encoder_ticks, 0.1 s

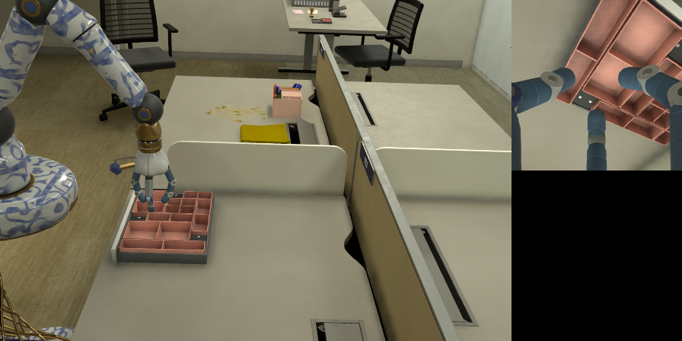R joints 5 23 4 120 -1 37 -94, 449 -3 921, 0 2 -100, -6 100 2, 44, tips 0 -30 146, 26 15 147, -26 15 147. Torso joints 554. Base. Camera 740 -1261 1664, -2 89 -45, 100 4 4
2102,2310,2096,3415,2036,2466,984,44,0,-30,146,26,15,147,-26,15,147,554,0,0,2048

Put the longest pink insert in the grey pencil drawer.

done
